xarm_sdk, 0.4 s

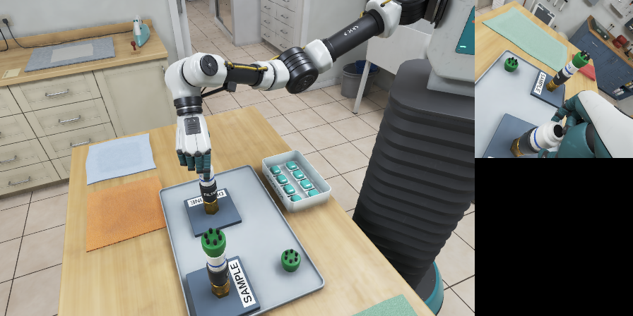R 549 -489 171, 0 0 -100, 76 65 0, 25, tips 16 19 124, 15 75 126, 6 43 74, -10 40 66, -22 39 59. Base. Camera 970 -123 656, -65 -42 -64, -51 86 -5
arm.set_servo_cartesian([548.8, -488.7, 171.1, -179.7, 0.0, 130.7])
arm.set_gripper_position(225)
arm.move_thumb(15.5, 18.6, 124.4)
arm.move_index(15.2, 74.7, 125.6)
arm.move_middle(6.2, 43.2, 74.2)
arm.move_ring(-10.0, 39.9, 66.0)
arm.move_little(-21.6, 38.7, 59.4)
base.move(0.0, 0.0, 0.0)

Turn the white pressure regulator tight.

arm.set_servo_cartesian([548.6, -487.4, 171.7, -179.8, -0.3, 135.3])
arm.move_thumb(15.6, 18.5, 124.4)
arm.move_index(16.0, 74.6, 125.7)
arm.move_middle(6.2, 43.4, 73.7)
arm.move_ring(-10.1, 39.9, 66.2)
arm.move_little(-21.4, 38.8, 59.5)
